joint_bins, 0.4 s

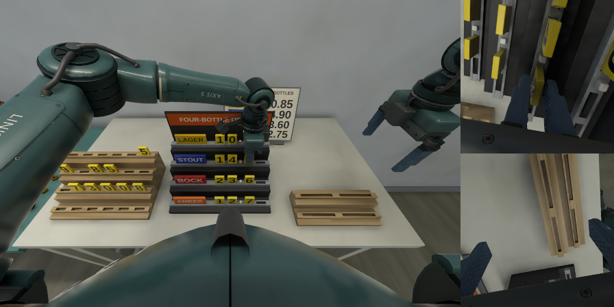R joints 116 77 -105 113 -82 97 -55, 387 -372 245, 1 -1 -100, -100 0 -1, 110. L joints 98 1 -107 79 -79 75 -15, 451 -60 137, 0 0 -100, 100 0 0, 16. Torso joints 424. Base. Head 0 48. Camera 108 0 530, 67 0 -74, 0 -100 0

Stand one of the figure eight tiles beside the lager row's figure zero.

128 128 128 128 128 128 128 255 135 132 133 133 133 134 128 37 128 128 128 128 128 128
